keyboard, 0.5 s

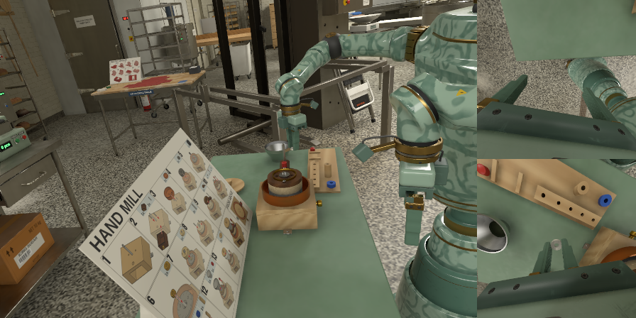R 131 466 1081, 0 100 0, 43 0 -90, 20. L 256 379 489, 0 100 -1, 40 0 91, 108. Base. Camera 598, -6 41 91, 99 14 0

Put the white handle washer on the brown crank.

R> a33 r75 s87 q9 x6
